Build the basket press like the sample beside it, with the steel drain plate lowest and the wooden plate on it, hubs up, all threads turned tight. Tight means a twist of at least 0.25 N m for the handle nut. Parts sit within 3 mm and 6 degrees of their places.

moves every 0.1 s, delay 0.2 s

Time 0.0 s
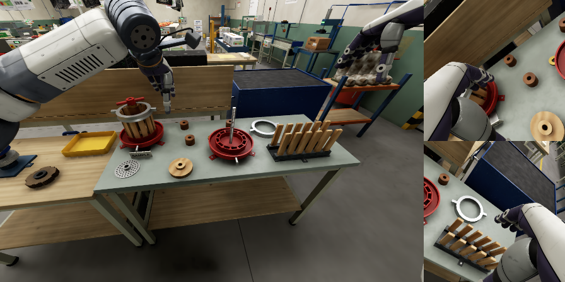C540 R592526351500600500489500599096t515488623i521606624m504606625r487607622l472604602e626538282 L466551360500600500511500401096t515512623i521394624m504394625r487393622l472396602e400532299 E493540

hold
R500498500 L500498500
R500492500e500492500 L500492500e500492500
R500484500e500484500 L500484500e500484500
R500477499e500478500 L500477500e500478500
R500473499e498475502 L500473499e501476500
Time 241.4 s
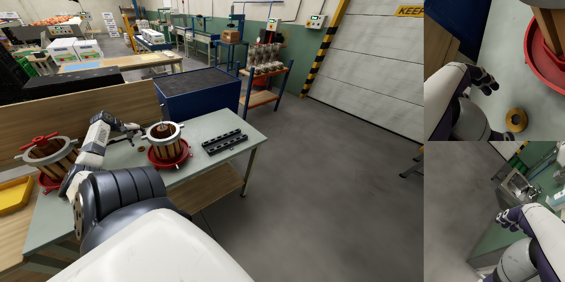C542 R651525219500600500577500564096t515488623i521606624m504606625r487607622l472604602e613538152 L393646410500600500452500412064t515493625i523414626m507414626r490460566l479461559e403598313 E550543

Lt500502500i500499500m500498501r500500501l500500501
L500500500t500503500m500498501
hold
hold
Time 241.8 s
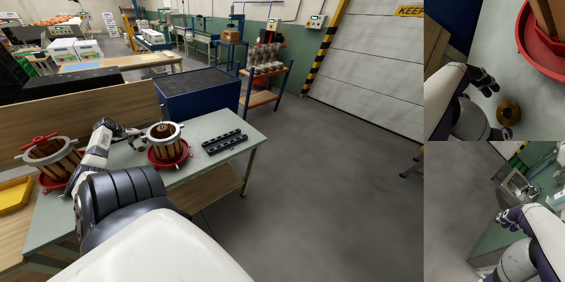C542 R651525219500600500577500564096t515488623i521606624m504606625r487607622l472604602e613538153 L392652409500600500451500413059t515489625i523416626m506415626r490460566l479461560e405600314 E550543

L500504500t500496500i500505500m500505500
L500508500
L500511499m500505500
L500511500t500496500i500505500m500506500
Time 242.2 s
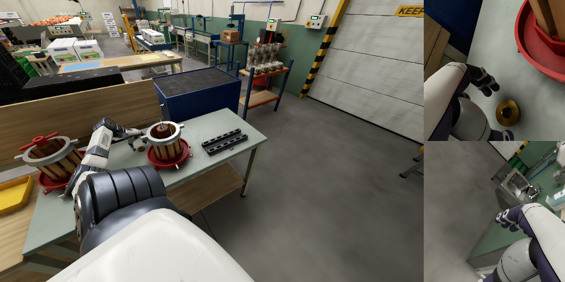C542 R651525219500600500577500564096t515488623i521606624m504606625r487607622l472604602e613538153 L392653409500600500451500413058t515490625i523417626m506417626r490460566l479461560e405600314 E550543

L500510500t500496500i500505500m500506500
L500508500t500496500i500505500m500506500
Lt500496500i500505500m500506500
Lt500496500i500505500m500506500
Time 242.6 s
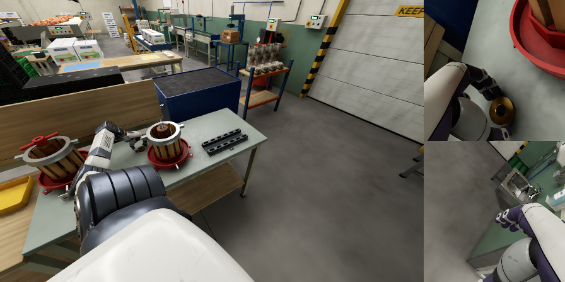C542 R651525219500600500577500564096t515488623i521606624m504606625r487607622l472604602e613538153 L392658409500600500451500413046t515485625i523423626m506424626r490460566l479461560e407601314 E550543

Lt500495500i500506500m500506500
Lt500495500i500506500m500506500
Lt500500499i500503500m500501500
Lt500492498i500503499m500504498r500500499l500500499
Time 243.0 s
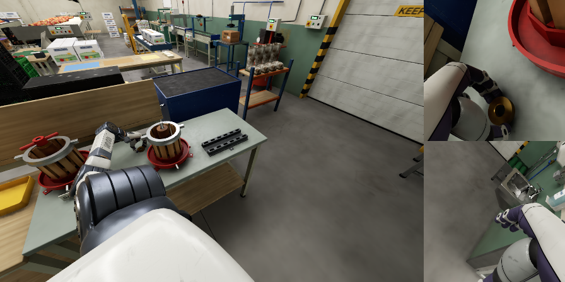C542 R651525219500600500577500564096t515488623i521606624m504606625r487607622l472604602e613538153 L392658409500600500451500413036t515481625i524429626m506430626r490460566l479461560e407602315 E550543

L500501500t501483497i499506498m500507497r500500497l501500497
L500498500t502477495i499509497m499510496
L501486500r500500497
L502472500i499511497m500511496r500500497l501500497
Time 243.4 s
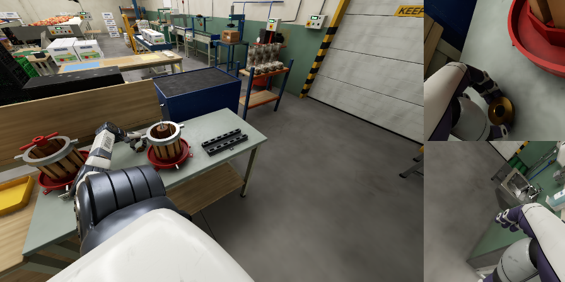C542 R651525219500600500577500564096t515488623i521606624m504606625r487607622l472604602e613538153 L392658409500600500451500413034t515480624i524430625m506432625r490460564l479461558e407602314 E550543

L506458500i499511498
L511449499m500510497r500500497
L517446498r500500497l500500498
L522446498
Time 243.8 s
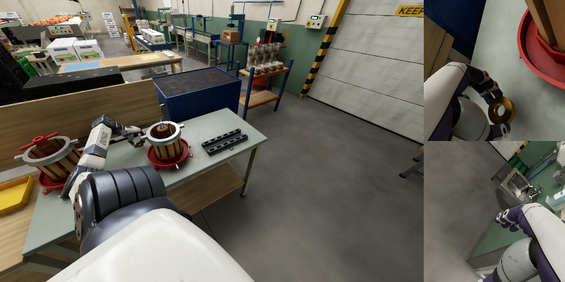C542 R651525219500600500577500564096t515488623i521606624m504606625r487607622l472604602e613538153 L394646409500600500451500413033t515479624i524430625m507432625r490460561l479461555e404600312 E550543

L524447497r500499498l500500498e490487497
L525448496
L526450493
L528451490i498511497r499499499l500499499
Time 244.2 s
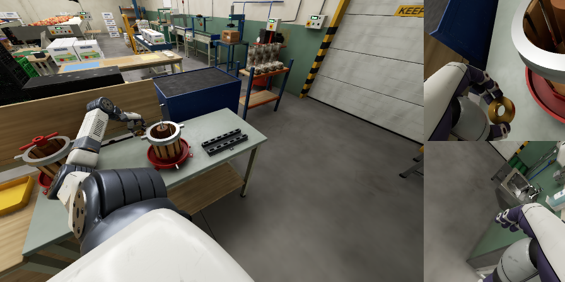C542 R651525219500600500577500564096t515488623i521606624m504606625r487607622l472604602e613538152 L403623408500600500451500413033t515479624i524430626m506432625r491460558l479461553e400595310 E550543

L531455487
L536460485
L542466484r500499499l500499499
L546473485
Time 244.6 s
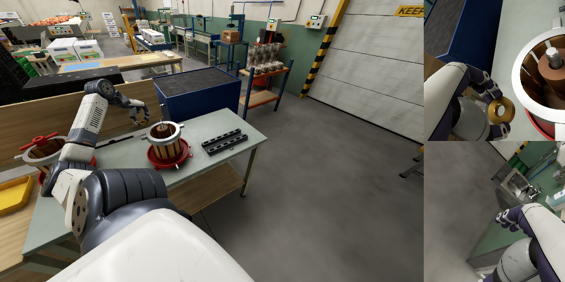C542 R651525219500600500577500564096t515488623i521606624m504606625r487607622l472604602e613538153 L415604403500600500451500413033t515479624i524430625m506432625r490459557l479460552e398592311 E550543

L544481487e500495504
L539489489r500499499l500499500e500495504
L527501493
L514510497
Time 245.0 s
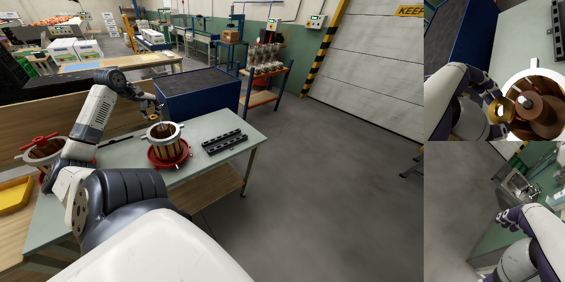C542 R651525219500600500577500564096t515488623i521606624m504606625r487607622l472604602e613538153 L433594397500600500451500413033t515479624i524431625m506432625r490458556l478459551e398590312 E550543

L505509499
hold
hold
hold
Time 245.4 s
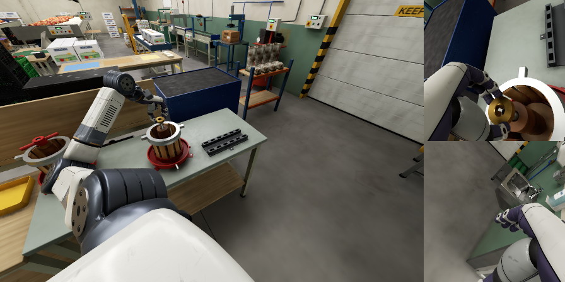C542 R651525219500600500577500564096t515488623i521606624m504606625r487607622l472604602e613538152 L439596395500600500451500413033t515479624i524431625m506432625r490457556l478458551e398591312 E550543

L500505501
L499511502
L499514501
L500513500
L500513500
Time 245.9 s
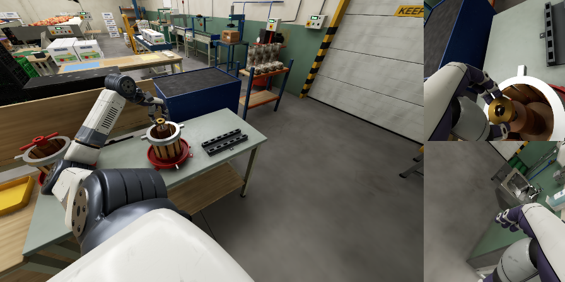C542 R651525219500600500577500564096t515488623i521606624m504606625r487607622l472604602e613538152 L439599396500600500451500413033t515479624i524431625m506432625r490457556l478458551e398592311 E550543

L500513500
L500512500
L500511500
L500507500
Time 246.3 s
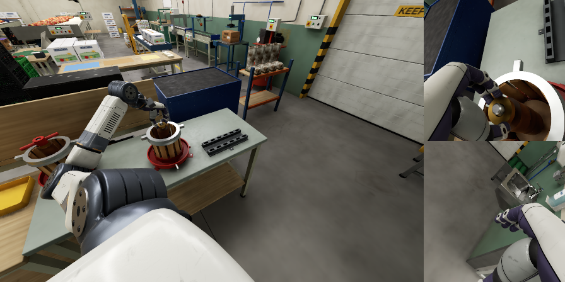C542 R651525219500600500577500564096t515488623i521606624m504606625r487607622l472604602e613538153 L439605396500600500451500413033t515479624i524431625m506432625r490457556l478458551e398594309 E550543

hold
hold
hold
L500500500t501484497i499508498m500507498
L500499500t500495499i500503499m500503499
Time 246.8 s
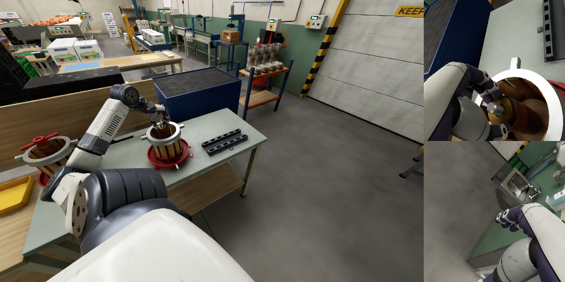C542 R651525219500600500577500564096t515488623i521606624m504606625r487607622l472604602e613538153 L439607396500600500451500413033t515480624i524431625m506432625r490457556l478458551e399595308 E550543

Lt500501500i500499500m500499500
L500497500t500503500i500497500m500497500
L500491500t500504500i500495500m500495500
L500485500t500515500i500484500m500481500r500500503l501502502
L500489500t500511500i500486500m500484500r500501504l500501503
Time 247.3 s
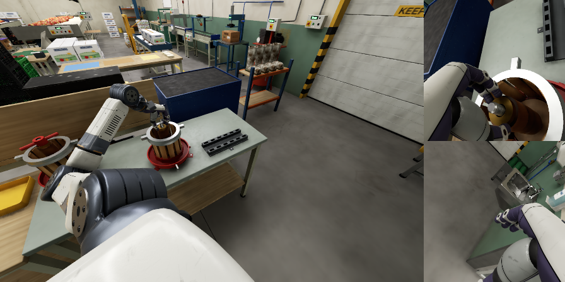C542 R651525219500600500577500564096t515488623i521606624m504606625r487607622l472604602e613538152 L439606396500600500451500413038t515482624i524428625m506430626r490457556l478458551e399595308 E550543

L500496500t500507500r500502507l501502506
Li500498500r500501504l500500504
Lt500499500m500500499r500500504l500500502
Lm500501500r500500502l500500502
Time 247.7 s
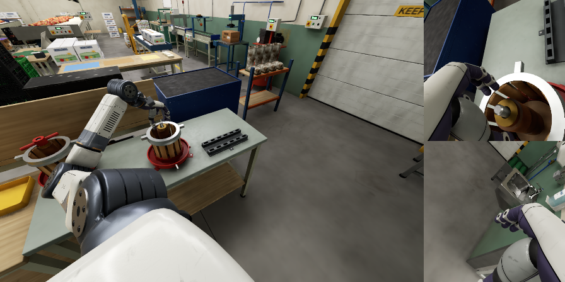C542 R651525219500600500577500564096t515488623i521606624m504606625r487607622l472604602e613538153 L439603396500600500451500413064t515493624i524414625m506414626r490459561l478460556e398593310 E550543

Li499499500m500501500
Lt500505501i498494501m499511498
Lt500512500i495487500m499533479r500500501
Lt500517499i494483498m500539461
Lt501515498i494487497m501529458r500500502l501500501
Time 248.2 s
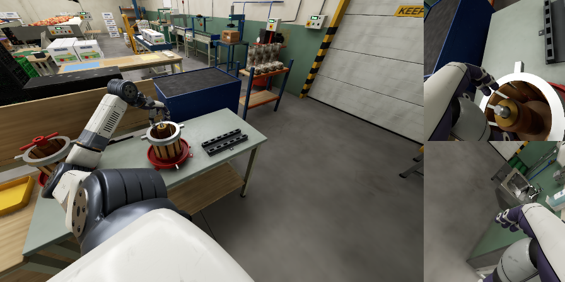C542 R651525219500600500577500564096t515488623i521606624m504606625r487607622l472604602e613538153 L439603396500600500451500413064t515493625i523412626m506416625r490459564l478460558e398593310 E550543

Li496493498m501511473
hold
Lt500501500m500501494l500501501
Lm500500495
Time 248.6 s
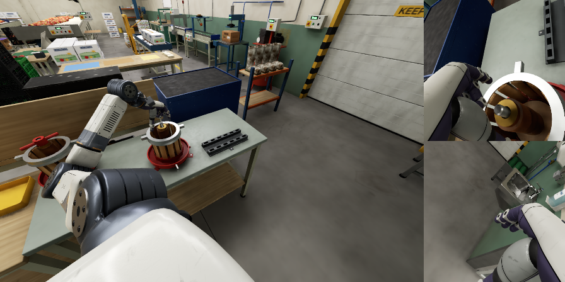C542 R651525219500600500577500564096t515488623i521606624m504606625r487607622l472604602e613538153 L439603396500600500451500413071t515512623i516395624m506456581r490459566l479460559e399593310 E550543

hold
hold
hold
hold
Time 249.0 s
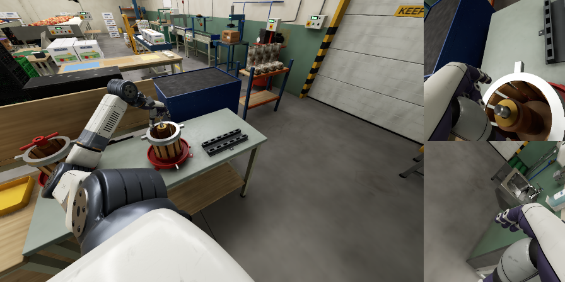C542 R651525219500600500577500564096t515488623i521606624m504606625r487607622l472604602e613538153 L439603396500600500451500413072t515512623i515394624m506457574r490459566l479461560e398593310 E550543

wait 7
Le504505502
Le510514504
Le516519507
Le518520508
Le519519509
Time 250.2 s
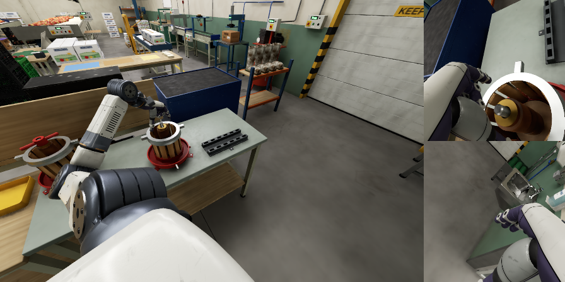C542 R651525219500600500577500564096t515488623i521606624m504606625r487607622l472604602e613538153 L439603396500600500451500413072t515512623i515394624m506457574r490459566l479461560e400596311 E550543

Le520518509
Le515512507
hold
hold
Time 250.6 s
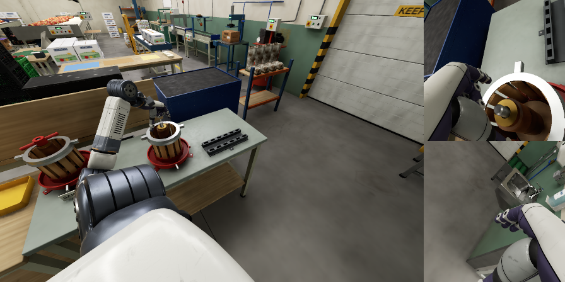C542 R651525219500600500577500564096t515488623i521606624m504606625r487607622l472604602e613538153 L439603396500600500451500413072t515512623i515394624m506457574r490459566l479461560e408604314 E550543

hold
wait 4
L513497502502496502500t500496501i500504501
L527495505503491504500t500486502i500518502
L541498508504487507500t500486501
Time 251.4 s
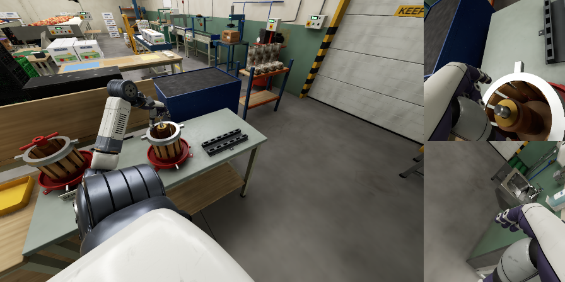C542 R651525219500600500577500564096t515488623i521606624m504606625r487607622l472604602e613538153 L439603396500600500451500413072t515512623i515394624m506457574r490459566l479461560e410605315 E550543

L549503510505484508500t500488500i500513500
L551511512506483508500t500494500i500511500
L549518512506483508500i500511500
L545527512506483508500t500498498i500512500
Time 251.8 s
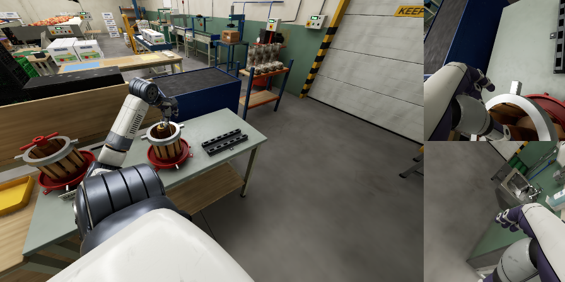C542 R651525219500600500577500564096t515488623i521606624m504606625r487607622l472604602e613538153 L454602399491599505466501406049t515499626i515412626m506457574r490459566l479461560e411602320 E550543

L539535512506482508500t500491500i500512500
L530543512506482508500t500489500i500507500
L521548511506483508500t500489500i500505500
L511551508506483508500t500490500i500504500
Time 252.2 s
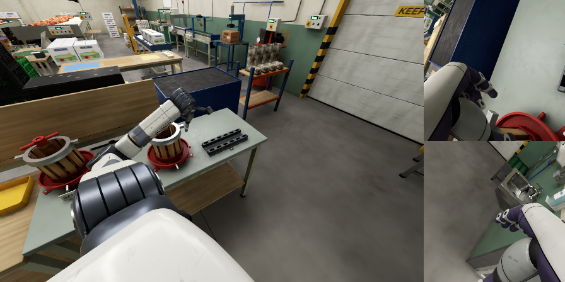C542 R651525219500600500577500564096t515488623i521606624m504606625r487607622l472604602e613538153 L472612404477597509491507401037t515493625i515426626m506457574r490459566l479461560e416596331 E550543

L502553506506483508500t500490500
L493552505505483508500t500499500
L487549503505484508500t500493499i501509498m500500499r500500498l500499498
L485540502504488506500t500497499i500503499m500500501r500501500l500500499
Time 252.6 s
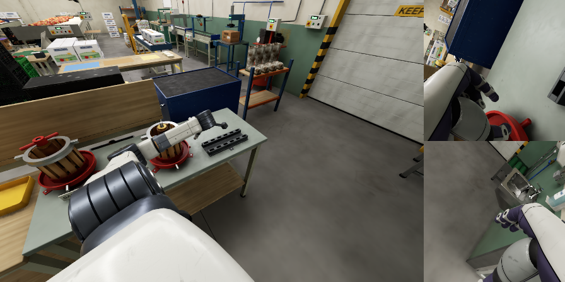C542 R651525219500600500577500564096t515488623i521606624m504606625r487607622l472604602e613538153 L477633408463593510515516402021t516480625i516432626m506457574r490459566l479461560e427602335 E550543

L486530501503492504500t500490498i500508498m500500499r500500499l500500499
L491516500t500498500i499495501m500500501r500500501l500500501
L497506500t500497500i500501500m500500499r500500499l501500500
Lt499502501i499494501m500500501r500500501l501500501
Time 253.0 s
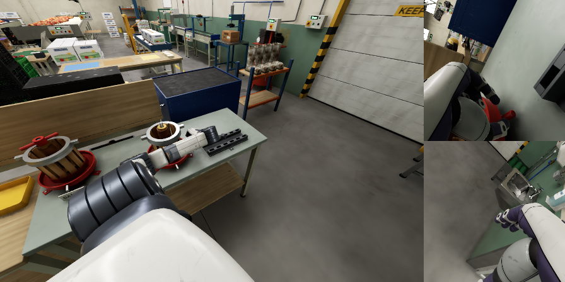C542 R651525219500600500577500564096t515488623i521606624m504606625r487607622l472604602e613538152 L471649409454588507530524408012t516474624i516437624m506457574r490460566l478461559e433609332 E550543

hold
hold
L497504500
L494508501
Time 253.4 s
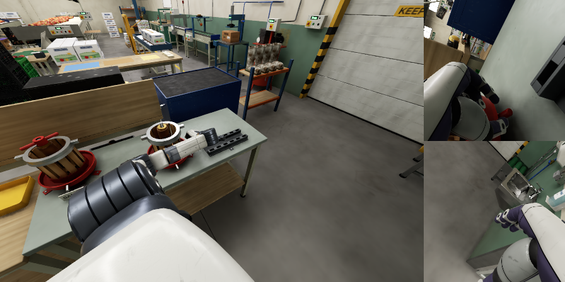C542 R651525219500600500577500564096t515488623i521606624m504606625r487607622l472604602e613538153 L470651409453588507531524408013t515474624i515433625m506457574r490460566l479461560e434609332 E550543

L492511501
L493510501
L496507501
hold
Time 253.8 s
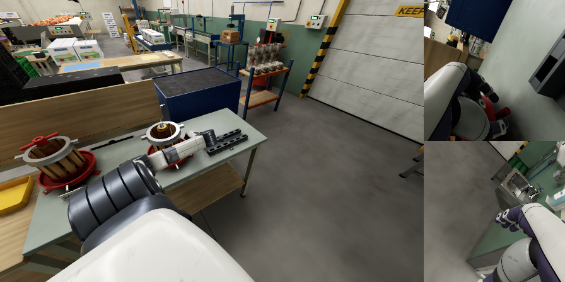C542 R651525219500600500577500564096t515488623i521606624m504606625r487607622l472604602e613538153 L468654410453588507531524408014t515474624i515433625m506457574r490460566l479461560e433610331 E550543

hold
hold
L498503500t500495500i500504500
L497506500
L497505500t500495500i500505500
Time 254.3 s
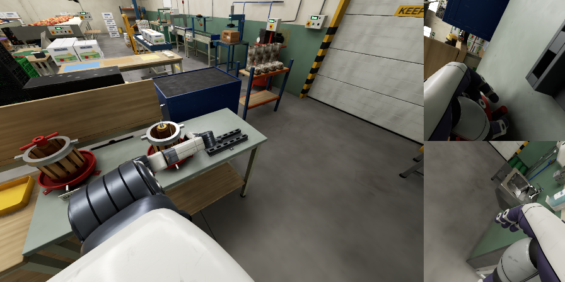C542 R651525219500600500577500564096t515488623i521606624m504606625r487607622l472604602e613538153 L467655410453588507531524408014t515474624i515433625m506457574r490460566l479461560e432610331 E550543

Lt500496500i500505500
Lt500496500i500505500
Lt500496500i501505500
Lt500496500i501505500
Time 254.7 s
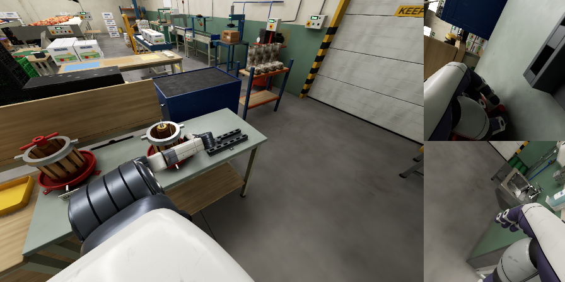C542 R651525219500600500577500564096t515488623i521606624m504606625r487607622l472604602e613538153 L466657410454588507531524408006t515468624i515438625m506457574r490460566l479461560e432610330 E550543

Lt500498499i500503499
Lt501491497i501509497m500500498r500500498l500500498
Lt502485494i503514494m500500497r500500497l500500497
Lt502483494i503516494m500500497
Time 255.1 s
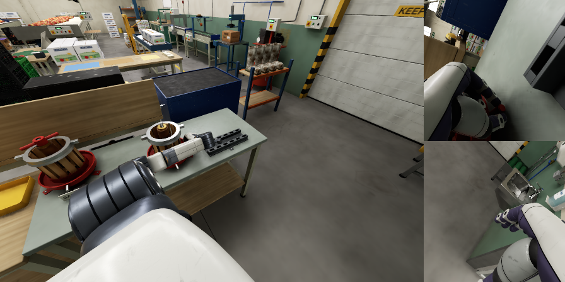C542 R651525219500600500577500564096t515488623i521606624m504606625r487607622l472604602e613538153 L466657410454588507531524408002t515466624i516442625m506457574r490460566l479461560e432610330 E550543

L501500501t502483494m500500497r500500497l501500497
L504500506i502516494m500500497r500500497e505498506
L508500512m500500497l501499498
L510500516m500500497r500500497l500500498
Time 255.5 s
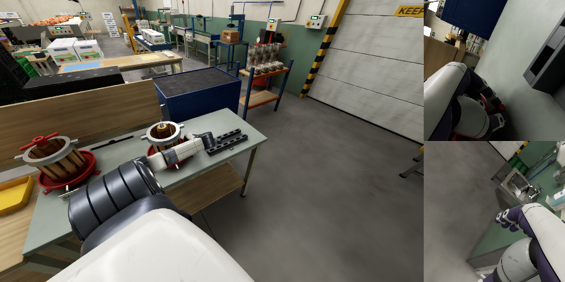C542 R651525219500600500577500564096t515488623i521606624m504606625r487607622l472604602e613538153 L466657410453588507531524408000t515465624i517442625m506457571r490460563l479461556e432610331 E550543

L511500517
L511500517m500500497r500500497l500500498
L510500516
L510500516t499485495m500500497r499499498l500499498
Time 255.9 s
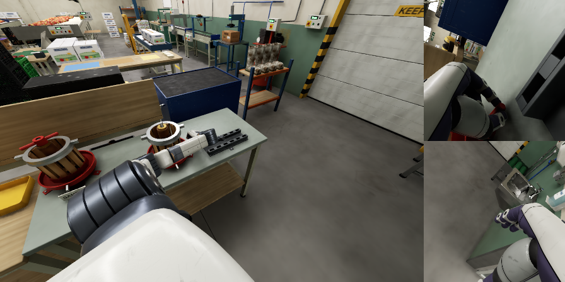C542 R651525219500600500577500564096t515488623i521606624m504606625r487607622l472604602e613538153 L470657417453588507531524408000t517464624i516442625m506456567r491460560l479461554e438610334 E550543

L510500516
L511500517
L510500516m500499498r500499499l500499499
L510500515
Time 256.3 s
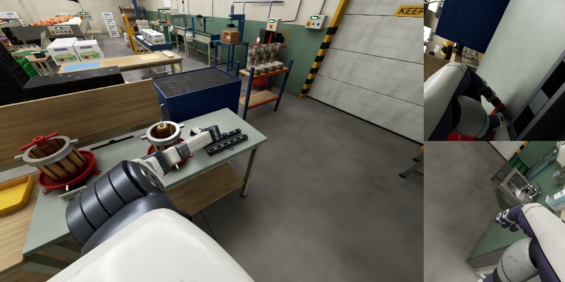C542 R651525219500600500577500564096t515488623i521606624m504606625r487607622l472604602e613538153 L474657423453588507531524408000t517464624i516442625m506456564r490459557l479460552e446610337 E550543

L508500513
L505500509r500499499l500499500
L502500503
hold
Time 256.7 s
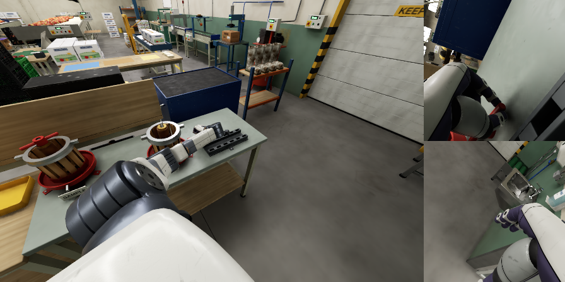C542 R651525219500600500577500564096t515488623i521606624m504606625r487607622l472604602e613538153 L478657429453588507531524408000t517464624i516442625m506455563r490458556l478459551e454609340 E550543

hold
hold
L500499500t499492498i501509497
Lt500499500i499500500
L501499500t500502500i500498500
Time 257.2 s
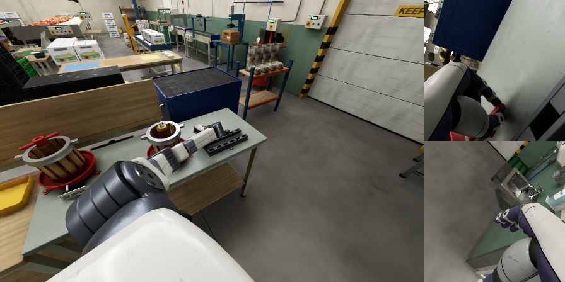C542 R651525219500600500577500564096t515488623i521606624m504606625r487607622l472604602e613538153 L478657429453588507531524408000t517464624i516442625m506455563r490458556l478458551e454609340 E550543

L501497500t500504500i500496500
L505491499t500508500i500492500m500500502r500501502l500501501
L508484499t499508500i499492500m500503504r500503503l500500503
L509480500t499505500i499495500m500501507r500501506l500501504
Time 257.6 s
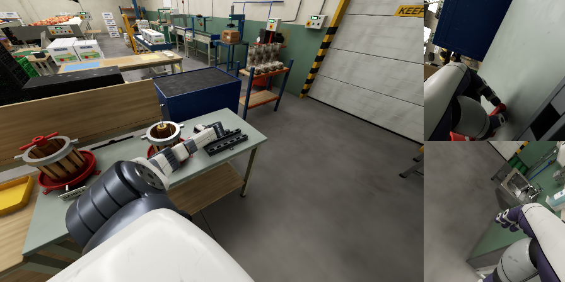C542 R651525219500600500577500564096t515488623i521606624m504606625r487607622l472604602e613538153 L479656429453588507531524408004t517467624i516440626m506455563r490458556l478458551e454609340 E550543

L506480501t499502500m500500506r500501504l501503504
L502480500t499500500m500500503r500500503l501502505
L498482499m500499504r500500502
L497489499m500500502r500500502
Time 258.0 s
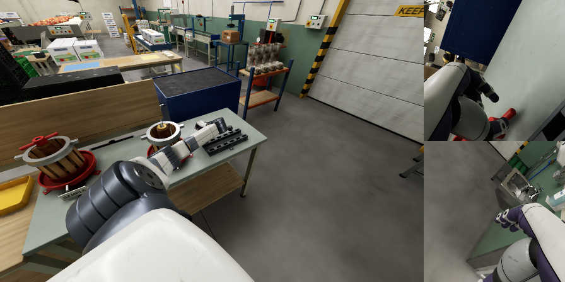C542 R651525219500600500577500564096t515488623i521606624m504606625r487607622l472604602e613538153 L482649429453588508531524408014t516474624i515432626m507457569r490460561l478460555e455608341 E550543

Lm500500502r500500502l500500502
L500500500m500500502r500500502
Lr500500502
hold
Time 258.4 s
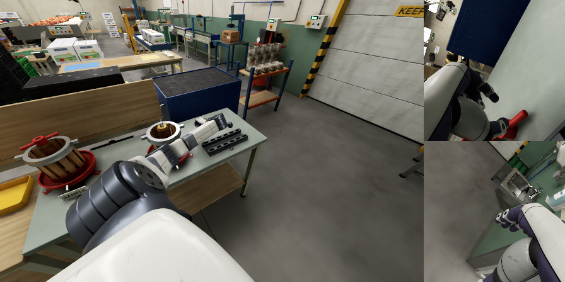C542 R651525219500600500577500564096t515488623i521606624m504606625r487607622l472604602e613538153 L481644429454588508531524408014t515474624i515432626m507457572r490460564l479461559e453606342 E550543

Lt500501500i500498500m499500502
Lt499509502i500489502m499499510
Lt499523502i502480502m498487534
Lt500532500i505471500m498456548
Lt501529497i506476498m499442539
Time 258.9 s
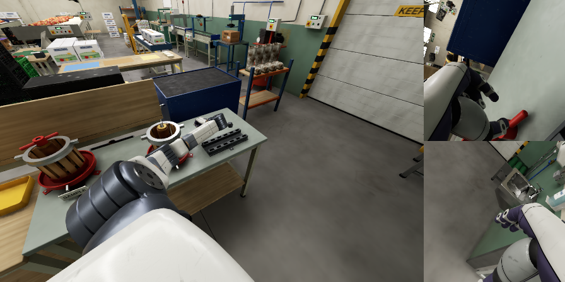C542 R651525219500600500577500564096t515488623i521606624m504606625r487607622l472604602e613538153 L481644429453588507531524408022t515478625i515425627m506457580r490460566l478461560e453606342 E550543

Li506482496m502456517
Lt500508498i504492498m502476502
Lt500503499m502489500
hold
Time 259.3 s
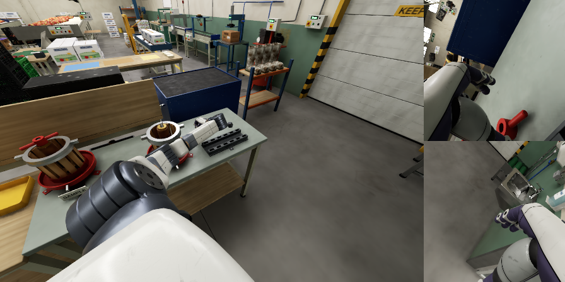C542 R651525219500600500577500564096t515488623i521606624m504606625r487607622l472604602e613538153 L481644429453588507531524408093t515509624i521398626m505404626r490460566l478461560e453606342 E550543

Lm500497500
L497496499499499498500t500489501i500514501m500511499
L492489498497497495500t500484501
L482487497495495492500t500485501i500512500m500511500
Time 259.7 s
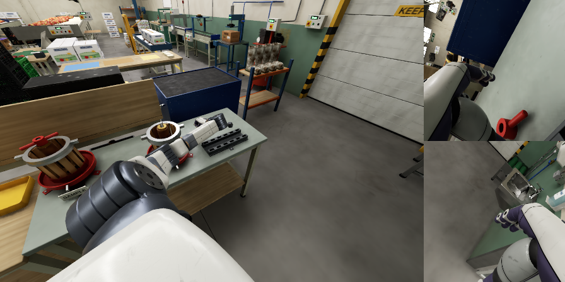C542 R651525219500600500577500564096t515488623i521606624m504606625r487607622l472604602e613538153 L481644429453588507531524408096t515512623i523394624m507394626r490460566l478461560e453606342 E550543

L471491495494493488500t500488500i500510499m500512500e476492500
L467500494493492487500i500505500m500512500
L469510495493492487500t500494500i500505500m500505500
L478517497494493489500i500504500m500504500
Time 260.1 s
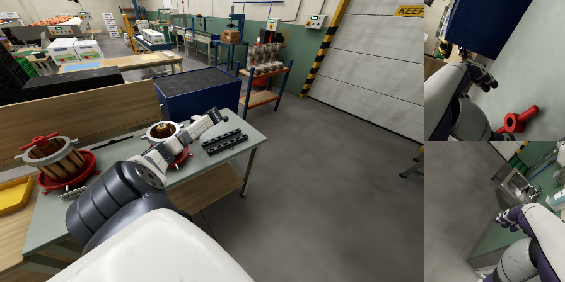C542 R651525219500600500577500564096t515488623i521606624m504606625r487607622l472604602e613538153 L474640427463593499539514409070t515495624i523411625m506408625r490460566l478461560e447604342 E550543

L489519498497496494500t500495500m500501500l501500499
L497516499499498497500t500499500m500503500l501500500
L499509500t500494500i500503500m500503500l500500499
L500502500t500501500i501500500m500501500l500500501
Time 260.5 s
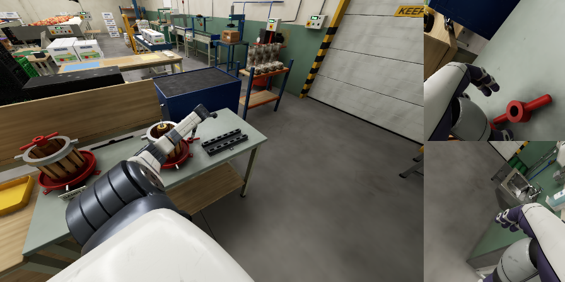C542 R651525219500600500577500564096t515488623i521606624m504606625r487607622l472604602e613538153 L466646426478597489548501412057t515489624i523417625m506416625r490460566l479461560e442605340 E550543

Li500499500l500500501
Ll500500501
L500501500t500496500i500505500m500505500
L500505501i500505500l500500499
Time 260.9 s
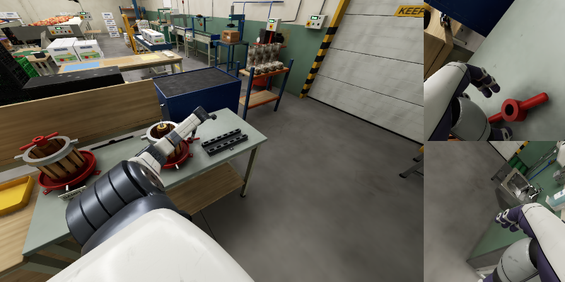C542 R651525219500600500577500564096t515488623i521606624m504606625r487607622l472604602e613538153 L466648425479597489549500413054t515487624i524418625m506418625r490460566l479461560e442606339 E550543

L501510502t500495500i500505500m500505500
L501515502t500496500i500505500m500505500
L500517501t500496500m500505500
L500514500t500496500i500504500m500505500
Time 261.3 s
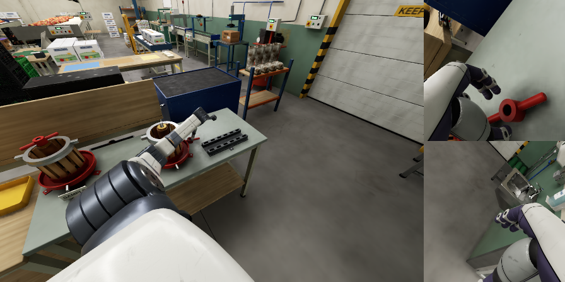C542 R651525219500600500577500564096t515488623i521606624m504606625r487607622l472604602e613538153 L466651426479597489549500413045t515483624i524423625m506423625r490460566l479461559e443606339 E550543

L500510500t500496500i500504500m500505500
L500506500t500496500i500504500m500505500
Lt499496500i500504500m500505500
Lt499500500i500504500m500505500
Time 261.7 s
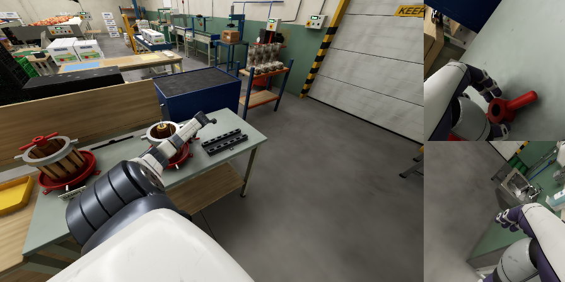C542 R651525219500600500577500564096t515488623i521606624m504606625r487607622l472604602e613538153 L466656426479597488549500413036t516479624i524427625m506428625r490460566l479461559e444608339 E550543

Lt500501500i500504500m500502500
Li500504500m500500499
Lt501491499i500501500m500503499
Lt501482496i499504499m500507498r500500497l500500498
